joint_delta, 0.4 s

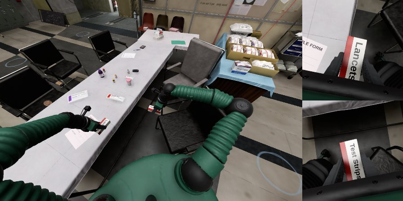R joints 68 66 88 115 113 -60 -4, 495 -198 195, 21 23 -95, 74 -67 0, 40. L joints 35 23 29 117 13 31 -68, 495 193 195, 24 -27 -93, -75 -67 0, 45. Torso joints 627. Base. Camera 104 -27 848, 58 -21 -79, -34 -94 0

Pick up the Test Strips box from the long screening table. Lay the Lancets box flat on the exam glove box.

R500500500500500500500491 L500500500500500500500492 B495500491
